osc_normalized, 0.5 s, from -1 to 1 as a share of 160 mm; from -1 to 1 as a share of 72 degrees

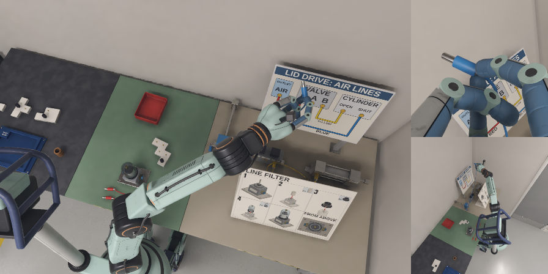R 466 -437 678, 83 -56 -4, -39 -51 -77, 15, tips 0 29 101, 8 -1 141, -10 3 143. Base. Camera 1 -309 1408, 37 11 -92, 28 -96 0

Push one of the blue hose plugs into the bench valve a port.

[0.000, 0.000, 0.000, 0.000, 0.000, 0.000, 0.80, 0.000, 0.000, 0.000, 0.000, 0.000, 0.000, 0.000, 0.000, 0.000, 0.001, 0.003, 0.000]
